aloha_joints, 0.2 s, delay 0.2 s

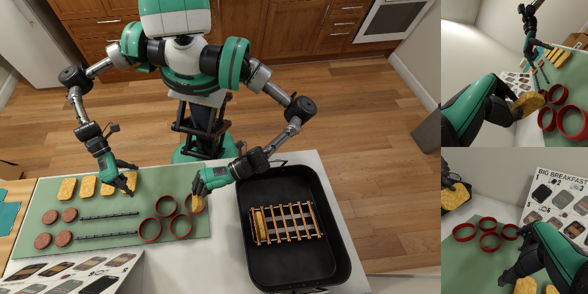R joints 81 48 -72 103 79 -47 38, 549 -36 134, -9 46 -88, 91 39 11, 66, tips 15 -9 124, 15 102 125, 6 43 74, -10 40 66, -21 39 59. L joints 32 68 -16 110 112 -44 -60, 537 221 186, 52 -33 -79, -27 81 -52, 7, tips 15 -30 124, 16 -59 126, 6 -45 64, -10 -42 57, -22 -42 52. Torso joints 244. Base. Camera 721 369 846, -48 -17 -86, -30 95 -2
[0.556, 1.179, -0.274, 1.920, 1.962, -0.769, -1.041, 0.07, 0.015, -0.030, 0.124, 0.016, -0.059, 0.126, 0.006, -0.045, 0.064, -0.010, -0.042, 0.057, -0.022, -0.042, 0.052, 1.408, 0.840, -1.261, 1.800, 1.382, -0.822, 0.660, 0.69, 0.015, -0.009, 0.124, 0.015, 0.102, 0.125, 0.006, 0.043, 0.074, -0.010, 0.040, 0.066, -0.021, 0.039, 0.059, 0.244, 0.000, 0.000, 0.000]

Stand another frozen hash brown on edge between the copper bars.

[0.559, 1.264, -0.183, 1.694, 2.075, -1.049, -1.167, 0.00, 0.015, -0.039, 0.122, 0.017, -0.051, 0.123, 0.006, -0.045, 0.064, -0.011, -0.042, 0.057, -0.021, -0.041, 0.052, 1.439, 0.880, -1.357, 1.891, 1.122, -0.986, 0.749, 0.69, 0.015, -0.008, 0.124, 0.015, 0.102, 0.125, 0.006, 0.043, 0.075, -0.010, 0.040, 0.067, -0.021, 0.039, 0.059, 0.244, 0.000, 0.000, 0.000]
